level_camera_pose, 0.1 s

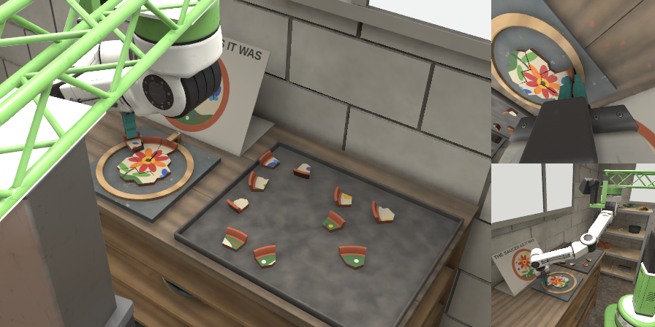R -310 1056 1425, 8 98 -19, -39 21 90, 8. Base. Camera 1970, 0 63 77, 100 -1 0
R422764606508598481461521590008 B500500500

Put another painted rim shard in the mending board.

R423765606507598483461518590000
